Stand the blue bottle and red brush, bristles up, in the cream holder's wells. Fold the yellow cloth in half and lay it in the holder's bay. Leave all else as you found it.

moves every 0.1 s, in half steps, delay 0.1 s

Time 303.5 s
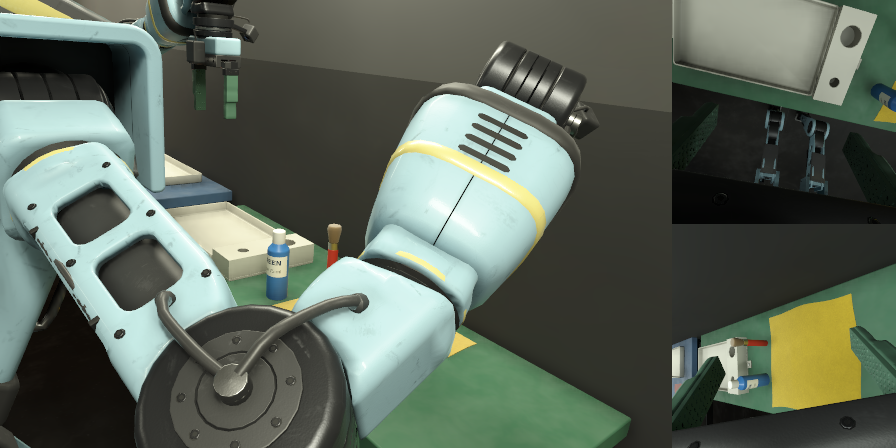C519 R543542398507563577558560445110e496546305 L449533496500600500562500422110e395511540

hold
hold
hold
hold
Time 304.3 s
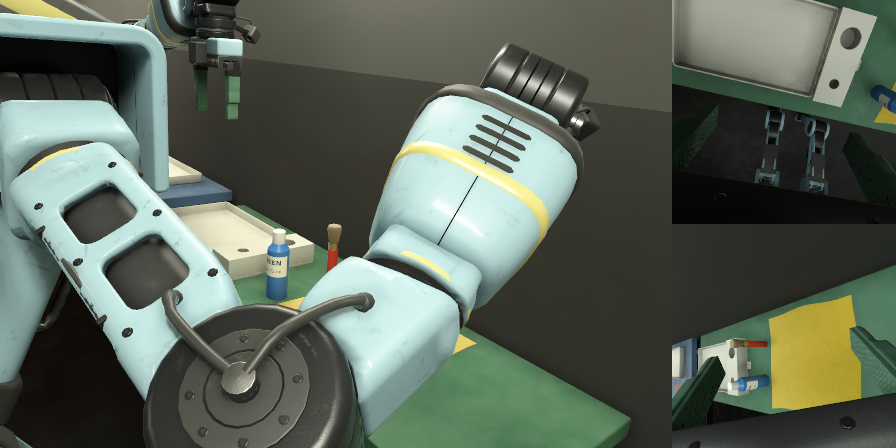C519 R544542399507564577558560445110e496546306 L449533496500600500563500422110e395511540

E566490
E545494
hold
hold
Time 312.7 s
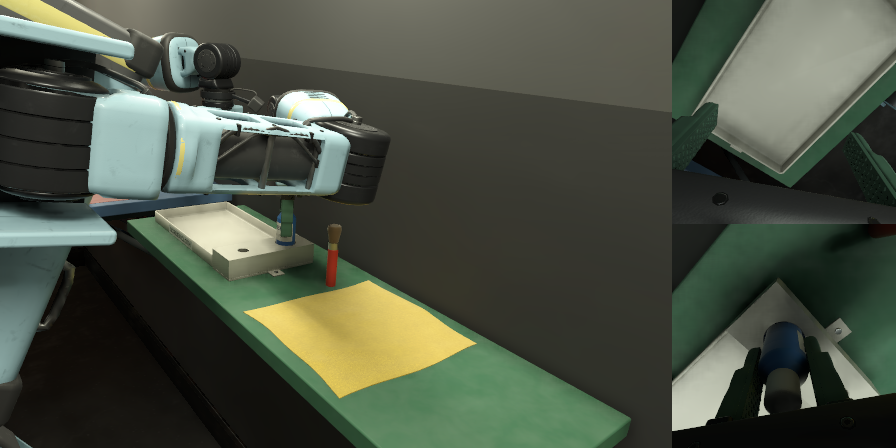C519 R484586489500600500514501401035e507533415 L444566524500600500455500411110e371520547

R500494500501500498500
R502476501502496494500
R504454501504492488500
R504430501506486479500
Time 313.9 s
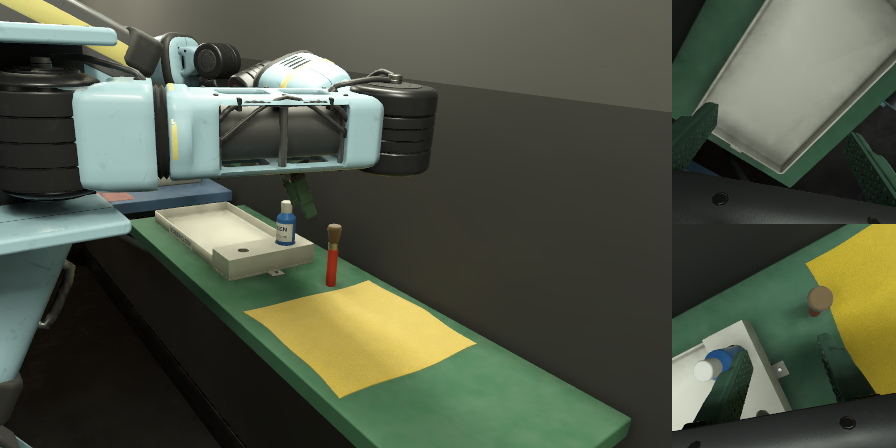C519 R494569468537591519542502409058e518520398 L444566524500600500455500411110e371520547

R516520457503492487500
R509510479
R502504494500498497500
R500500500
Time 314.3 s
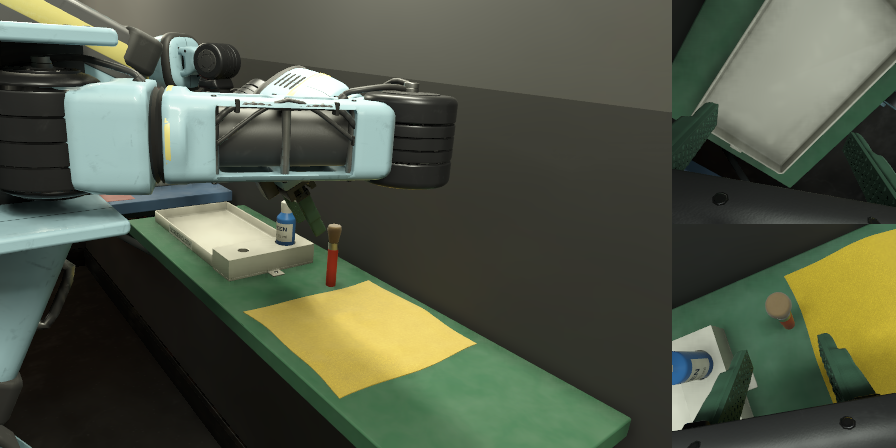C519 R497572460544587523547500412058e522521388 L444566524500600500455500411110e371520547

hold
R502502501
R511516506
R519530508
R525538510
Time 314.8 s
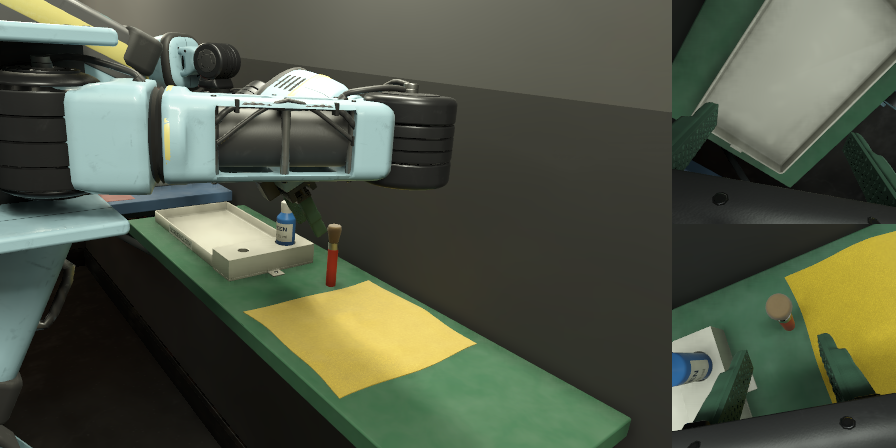C519 R498574461544587523547500412058e522522388 L444566524500600500455500411110e371520547

R527538514
R527540514e500512500
R527540514
R524536511
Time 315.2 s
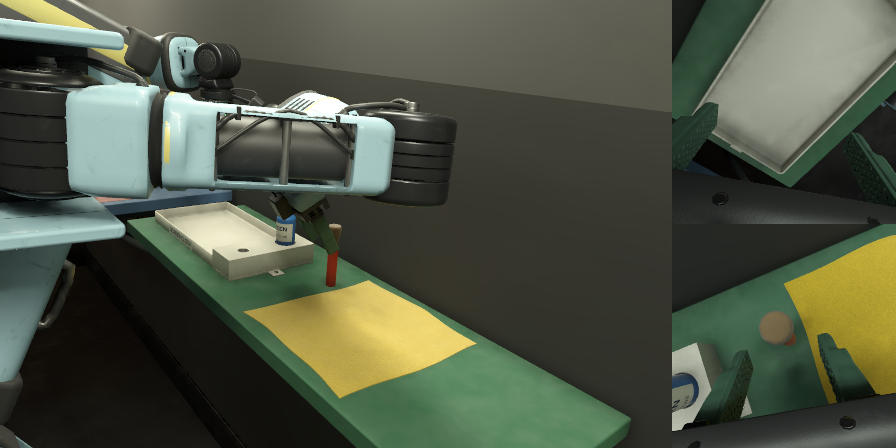C519 R504582463544587523547500412058e522526387 L444566524500600500455500411110e371520547

R521528509
R512518504
R503506502
hold
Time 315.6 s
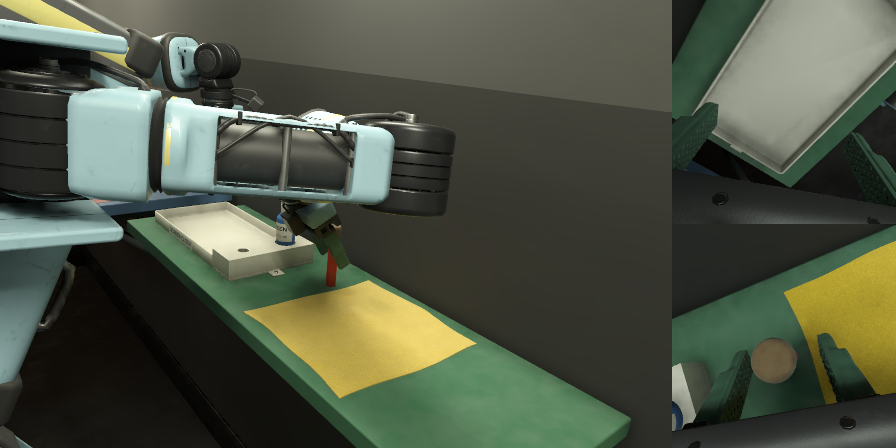C519 R508589465544587523547500412058e522529387 L444566524500600500455500411110e371520547

hold
R500500500500500500460
R500500500500500500460
R500500500500500500460
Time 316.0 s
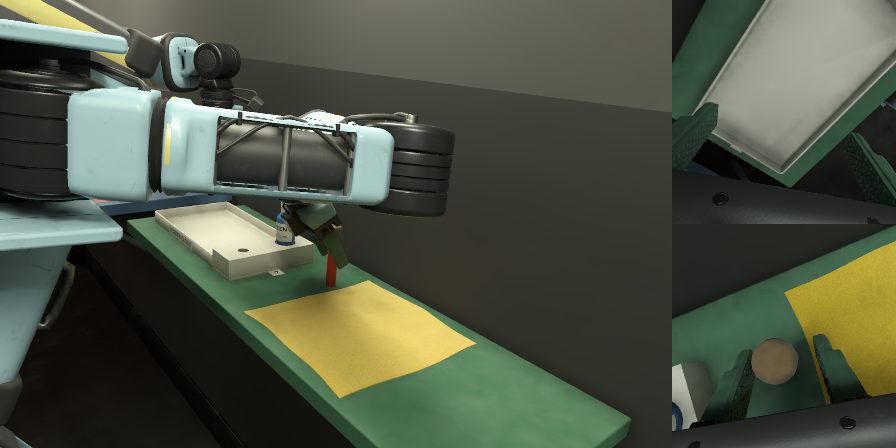C519 R508589465544587523547500412044e522529387 L444566524500600500455500411110e371520547

R500500500500500500473
hold
hold
R500496500
R500476500500498500500
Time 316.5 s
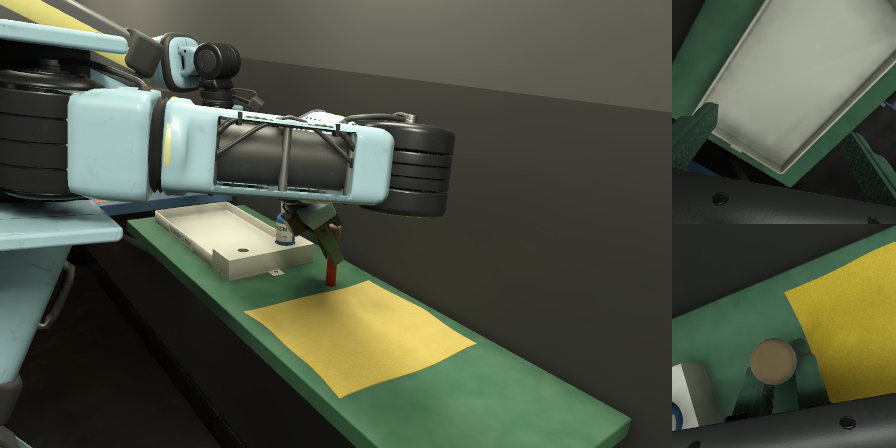C519 R508589465544587523547500412017e522529387 L444566524500600500455500411110e371520547

R497452500500496500500
R483436502500494500500
R464432507500490500500e496460515
R438452515500490500500e489468537
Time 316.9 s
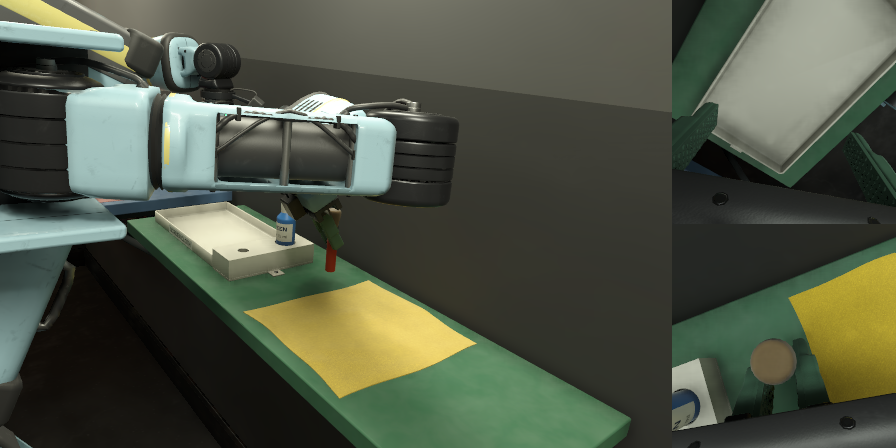C519 R507580466543587525550500413017e522525386 L444566524500600500455500411110e371520547

R414478522500490500500e480486558
R406496523500492500500e474500569
R403500524500492500500e469502572
R406502523500490500500e465504571
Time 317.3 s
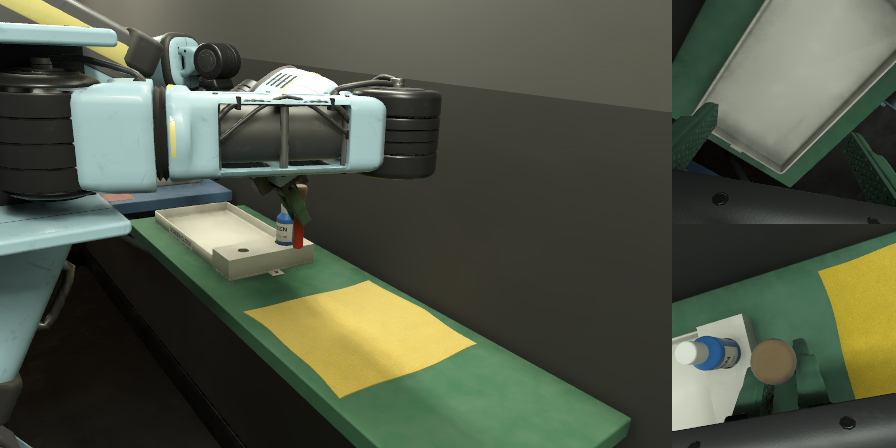C519 R490573470541587528556500417017e518520397 L444566524500600500455500411110e371520547

R410500521500490500500e459504569
R427502516499494502500e465504554
R447502512499496502500
R472502506
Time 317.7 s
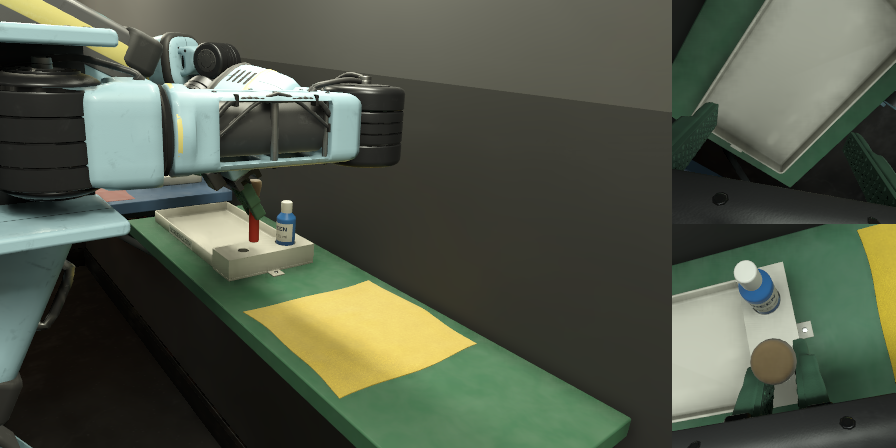C519 R471573474540587530561500421017e510521412 L444566524500600500455500411110e371520547

hold
hold
hold
R502510501502500501500
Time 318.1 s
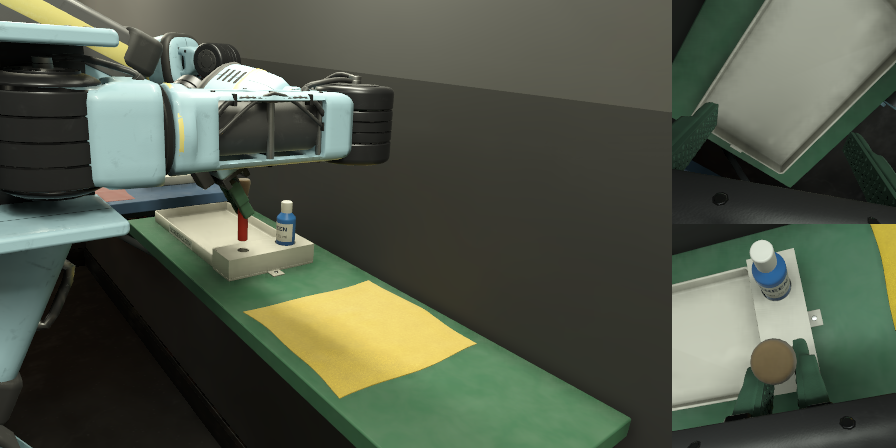C519 R467573475539587530562500421017e508521414 L444566524500600500455500411110e371520547

R502518504504500501500
R502518504
R500516503
R502520501
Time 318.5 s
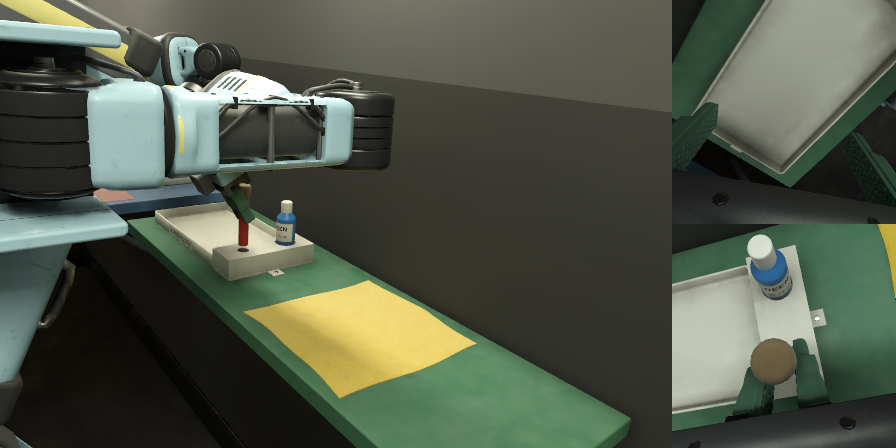C519 R467576476539587532562501421017e509524414 L444566524500600500455500411110e371520547

R500528500
R500534500
R500534500
R500532500
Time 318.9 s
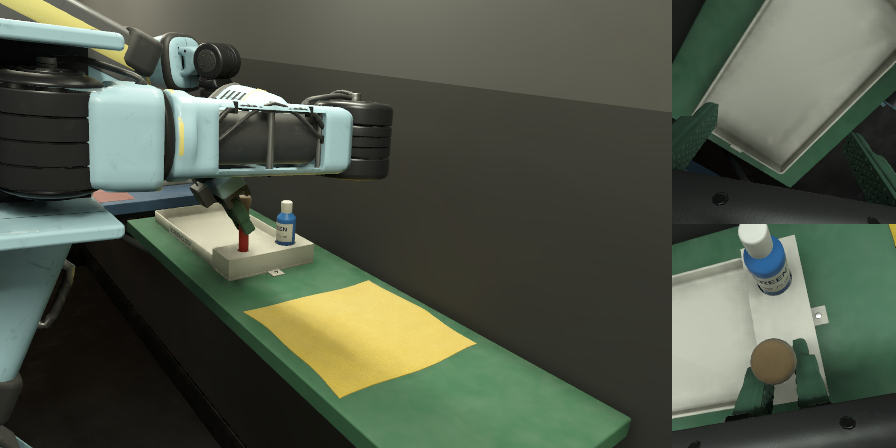C519 R468582476539586532562501421017e509527414 L444566524500600500455500411110e371520547

R500526500e499508502
R500514500
hold
hold
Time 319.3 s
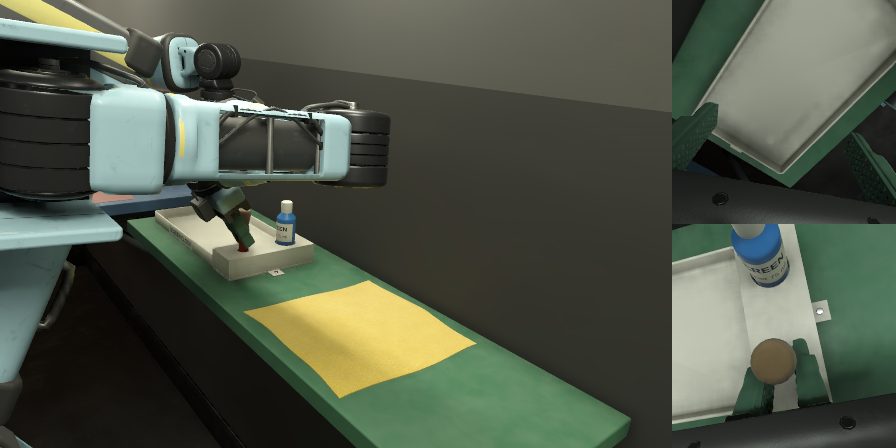C519 R468587476539586532562501421017e508529414 L444566524500600500455500411110e371520547

hold
R500500500499500502540 L500500500500500500460
R500496500499500502540 L500498500500500500460
R498478499500508503540 L500498500500500500463
R496456495502516507540 L502500497
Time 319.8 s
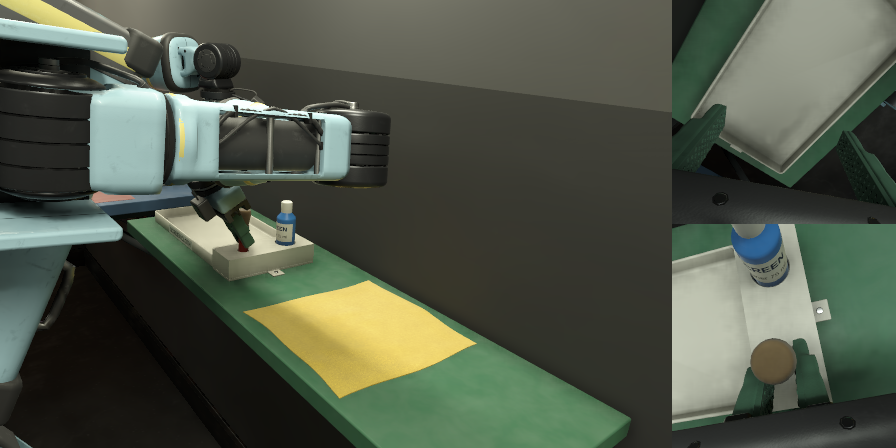C519 R467587476538587531562501421017e508529414 L444566524500600500455500411090e371520547

R491434493501524511540e499470504 L512500484500502500500
R493422487502530514540e499440504 L526500467500506500500
R507432478502534514528e509434489 L539500449498508499500
R527454465501534516500e521444466 L546498437498510499500
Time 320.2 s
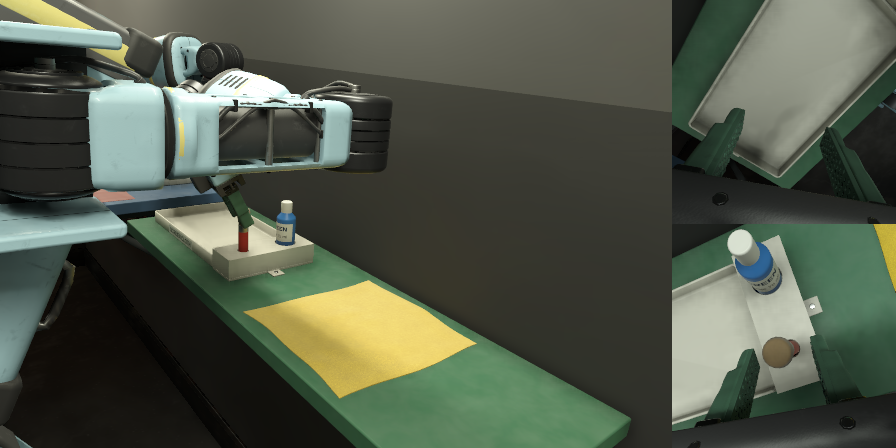C519 R466574474537589526547507412053e508522415 L447566520500600500453500412067e375520546

R548478451501534516500e535470441 L553496432498512499500
R564500441502534514500e545500423 L555498429498512499500
R572508437502534514500e546514412 L556496427498510499500
R570508436501532516500e541520408 L555498426498510499500
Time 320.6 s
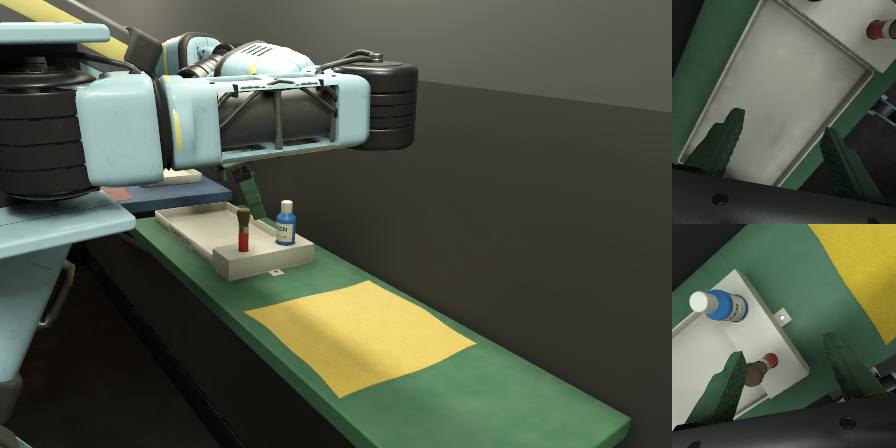C519 R476568464532593518522512403067e515515403 L458565506501600499446500416067e390519543

R568506439501532516500e534516407 L554496428498512496500
R568508439502534514500e528510402 L552496429498512496500
R569506437502534514500 L554494431498510499500
R567506436501534516500 L555498429498510499500
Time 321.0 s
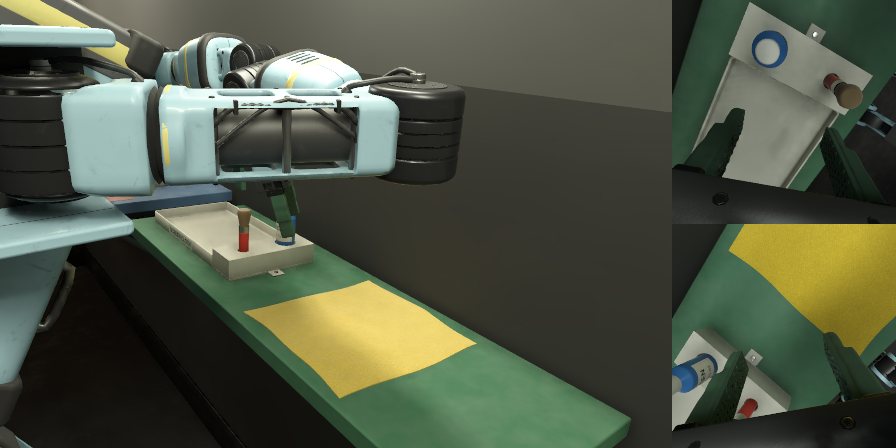C519 R491570451525596512495514401067e523518382 L470564491503600498439500421067e406519536

R569508437501534516500 L554500428497512498500
R568506439502534514500 L555498429498512496500
R567506440502532514500 L554504431500512497500e559496444
R568508439502532514500 L551514431498512499500e554500443
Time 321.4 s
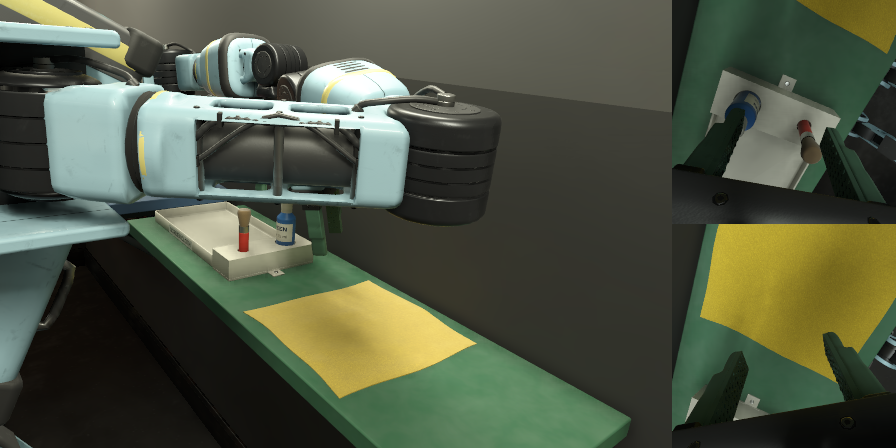C519 R506571437516598508469513406067e525522361 L482564475503600496433499426067e421519525

R565514439502534514500 L545532442498512499500e545514449
R561520441502534514500 L538548451498510496500e532524459
R556530445502534514500 L532558459498510496500
R550540448502532514500 L528564464498510499500
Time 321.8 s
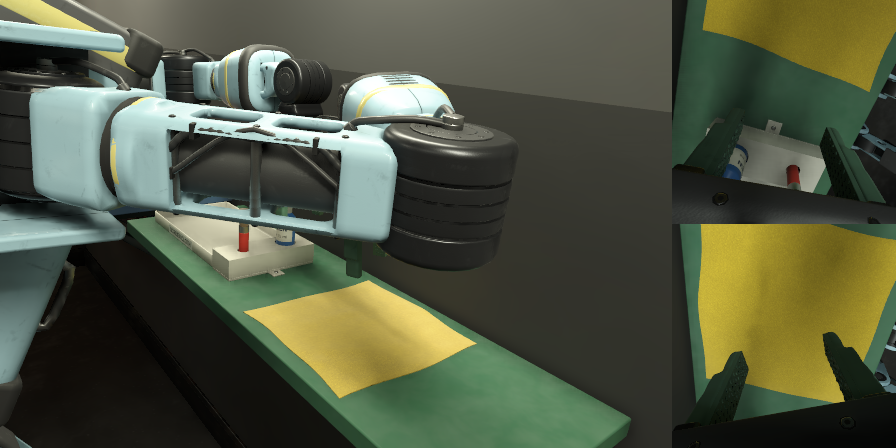C519 R520574423507600506445509417067e523524344 L493570462504600495427500432067e431521513

R544550450502532514500 L527566465498510499500
R538554454502532514500 L527560465498510496500
R528548464501526511500 L521548473500508497500
R518536474499518507500 L515536481
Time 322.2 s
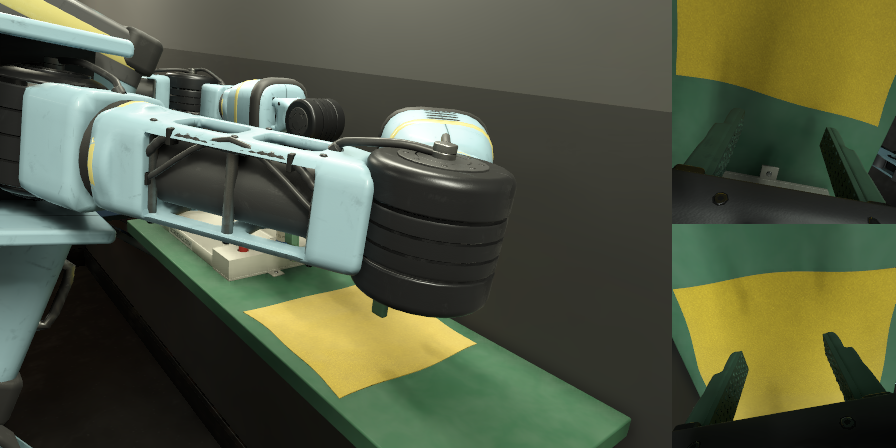C519 R530584412498600507425503434067e519527333 L499584454505600494421500438067e436529505

R511518486 L507518491498502499500
R502506497
R500500500500500500500 L500500500
hold
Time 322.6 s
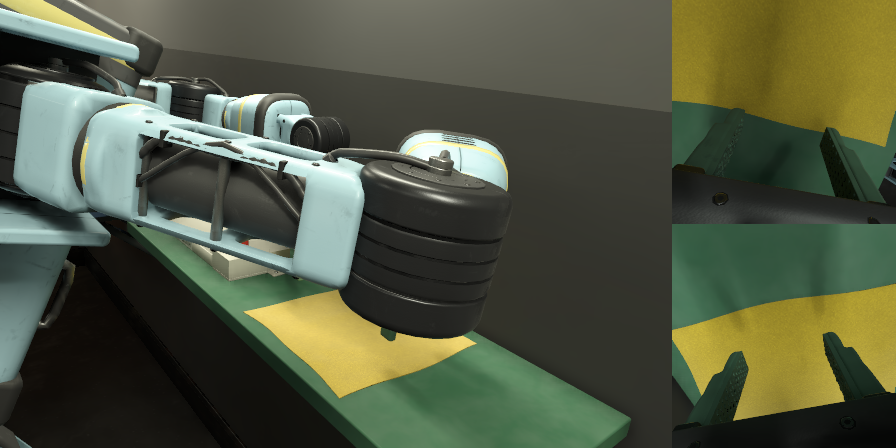C519 R533589408495600507420500440067e518529330 L501589451505600493420500440067e437532502

R500502500 L501504498
R498520499 L506520492
R498538496 L512536484
R499544494 L513540483
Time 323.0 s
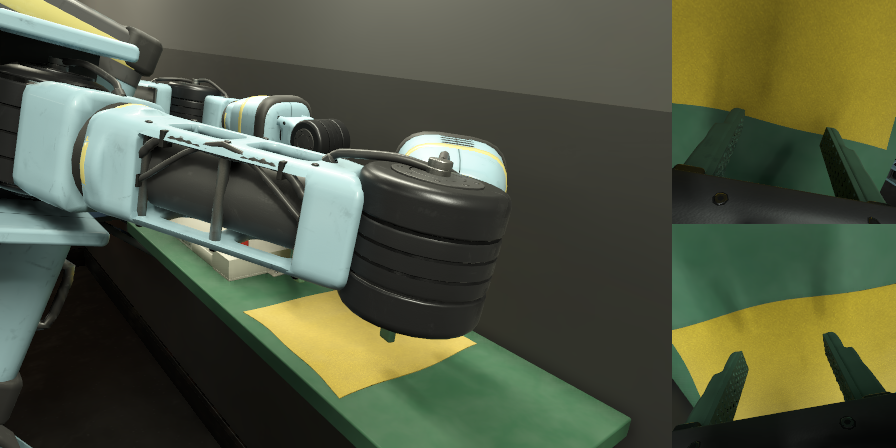C519 R533591408495600507420500440067e518529330 L501591451505600493420500440067e437533501

R500538497 L510536487
R498528499 L504528495
R499516502 L502518501
R500510500 L502510501
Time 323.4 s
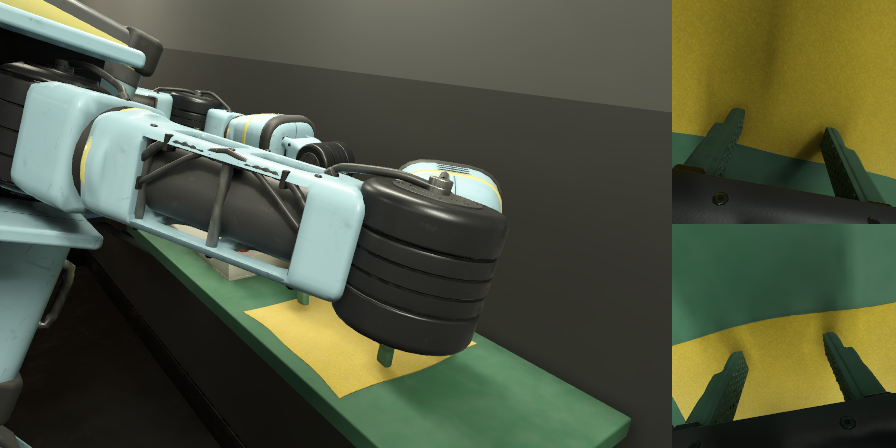C519 R533599407495600507420500440067e517532330 L503599448505600493420500440067e439537497

R500506500 L501506498
R500506500 L501506498
hold
hold
R500506500502500501490 L501506498500500500490
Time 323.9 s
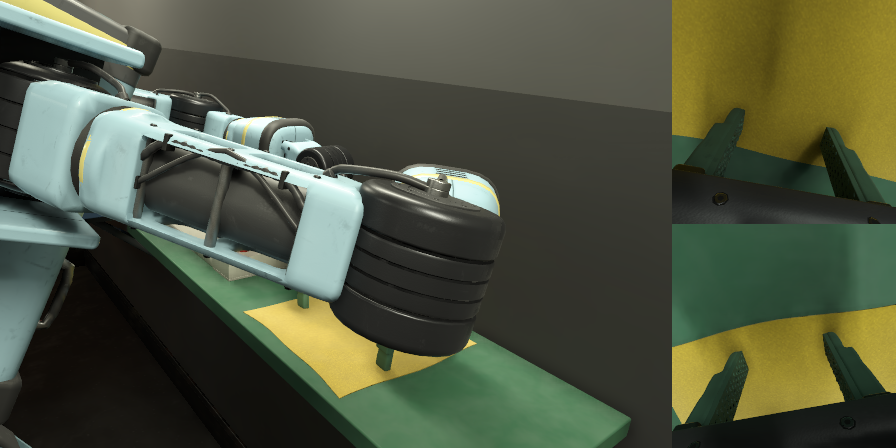C519 R532600408495600507420500440067e517532331 L504600448506600493420500440067e439538497

R500504500502500501490 L500506500500500500490
R501504498500500500490 L498504499499500502490
R501504498500500500490 L500504500499500502490
R501504498500500500490 L500506500500500500490
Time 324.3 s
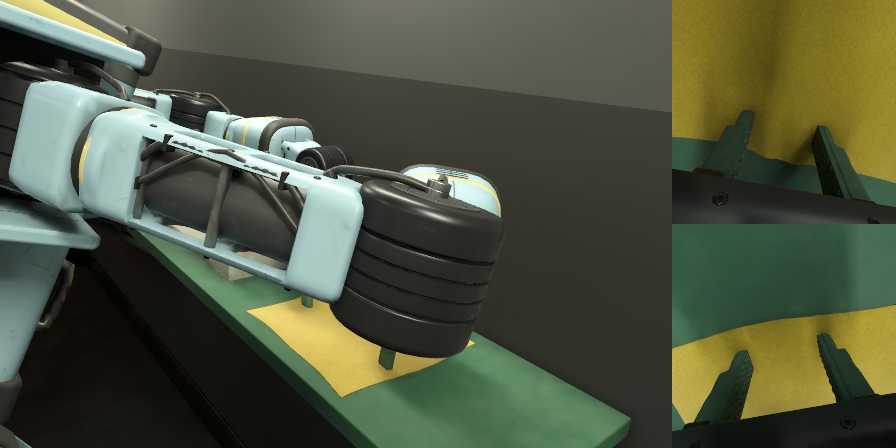C519 R532600408494600507420499440057e517532330 L504600448506600493420500440051e439538497

R501504498500500500490 L498506499500500500490
R501504498500500500490 L497504500499500502490
R501506498500500500490 L499506502499500502490
R501504498500500500490 L499506502500500500490
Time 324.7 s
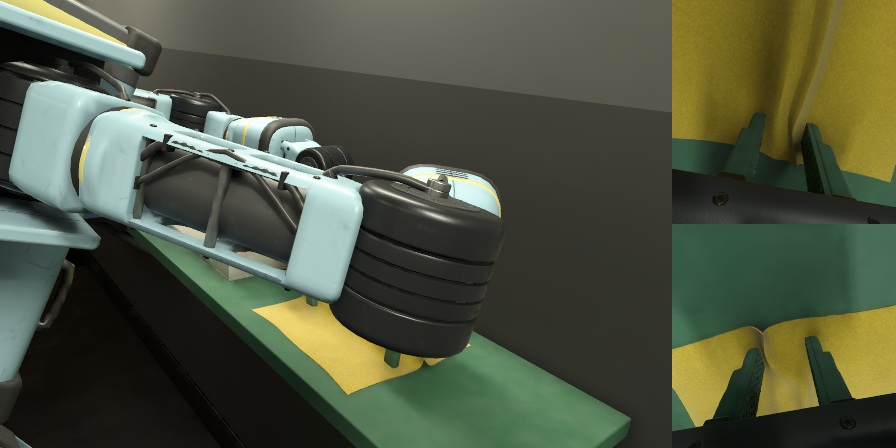C519 R532600407494600507420499440038e517532330 L503600448506600493420500440032e439538497

R501504498500500500490 L499506502500500500490
R503504500500500500490 L499506502500500503490
R503504500500500500490 L499506502500500503490
R503504500500500500491 L497506500500500500493
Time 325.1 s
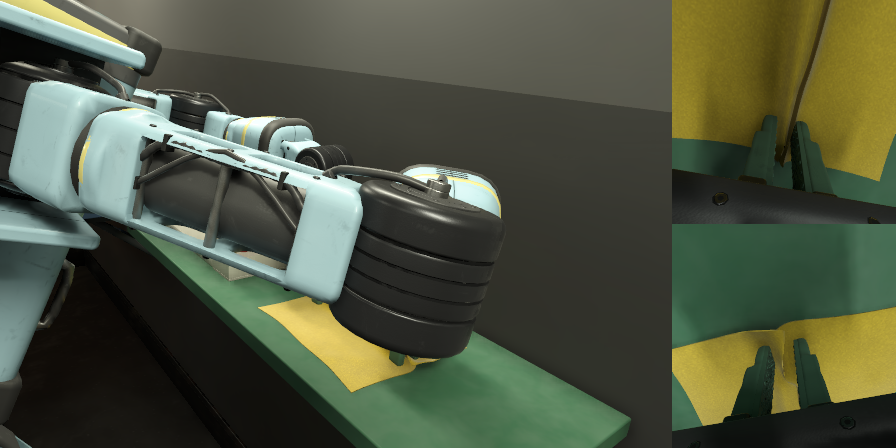C519 R532600407494600507420499440019e517532330 L504600448506600493420501440013e438538497

R501504498500500500495 L497506500500500500495
R501504498498500499495
hold
L497506500500500503500
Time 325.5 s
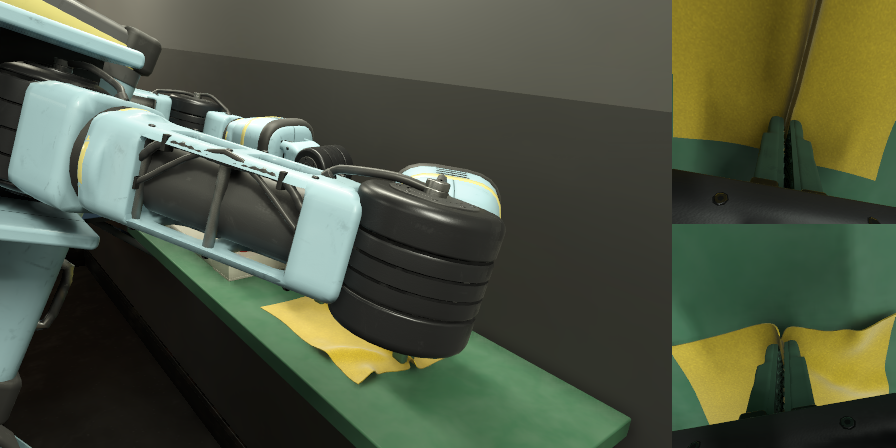C519 R532600407494600507420499440003e517532330 L504600448507600493420501440003e438538497

hold
hold
R504504501 L497502500
R504482501 L497480500
R504454501 L499452502
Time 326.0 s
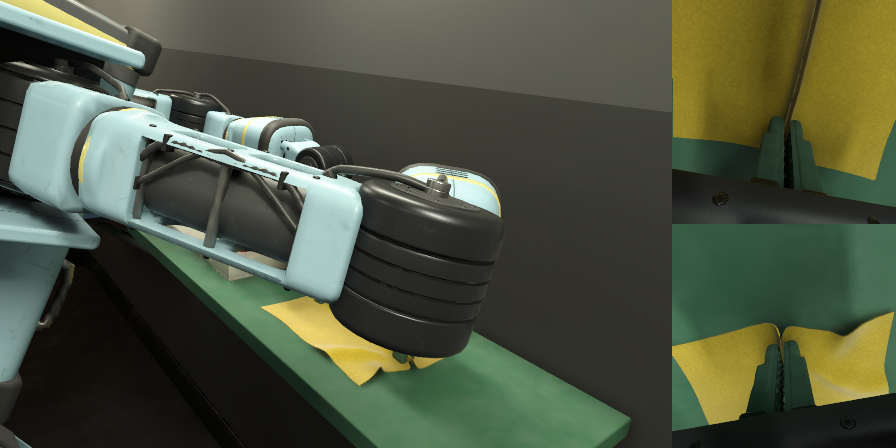C519 R532600407494600507420499439003e517532330 L504600448506600493420501440003e438538497

R501424498 L500424503
R500408497 L497408500500500503500
R500404497 L498402499
R498406499 L497406500e504444501
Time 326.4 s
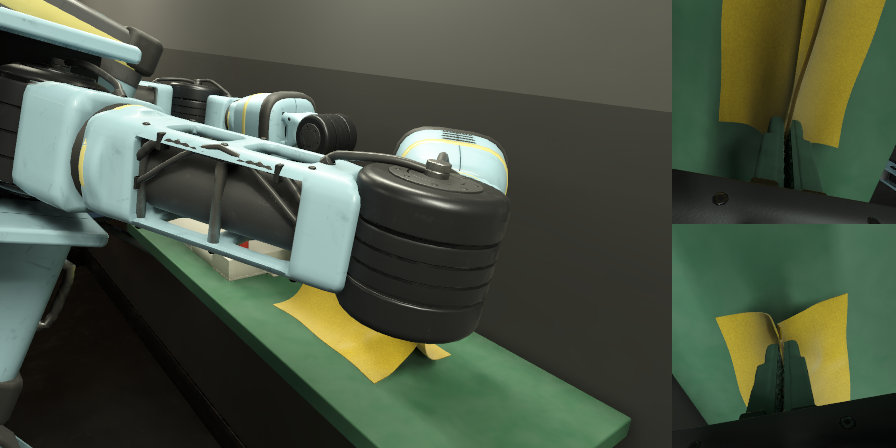C519 R532585408494600507420500440003e517528329 L503585448505600493420500440003e439531498

R485408506498498499500 L485410506
R465416513 L463416515
R438442525498494499500e510476520 L433442524500498503500
R413468537500490500500 L410468534502496501500
